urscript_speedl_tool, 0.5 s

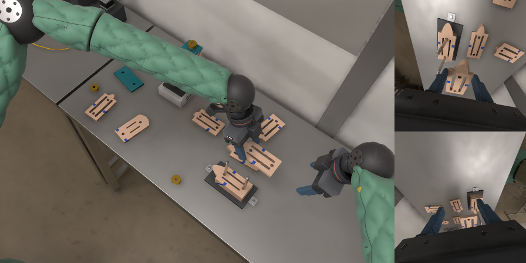R 303 842 337, -31 93 21, -55 0 -83, 75. L 156 856 431, 26 94 -20, 62 -1 78, 55. Camera 1879, 1 87 49, 100 -2 0

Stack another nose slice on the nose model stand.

speedl(in_tool([0.000, 0.000, 0.005, 0.00, 0.00, 0.00]), a=5) # right
rq_move(81) # right
speedl(in_tool([0.048, -0.095, -0.024, 0.01, 0.03, 0.02]), a=5) # left
rq_move(149) # left
